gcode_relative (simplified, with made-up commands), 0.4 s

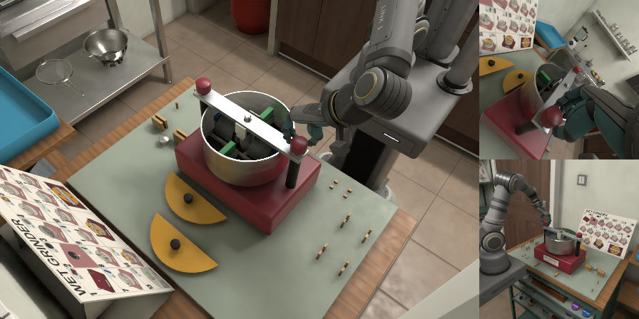R 451 2 249, -1 -1 -100, 1 -100 1, 19, tips 1 24 102, 20 58 106, 5 53 104. Base. Camera 883 211 828, -45 -38 -81, -64 76 0

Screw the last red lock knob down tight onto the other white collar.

G91 G1 X0.6 Y0.4 Z-0.2 A0.0 B0.0 C0.0 S32.3
M100 (thumb) 4.5 -9.9 1.0
M100 (index) 0.1 8.8 -0.5
M100 (middle) 0.3 11.6 0.1
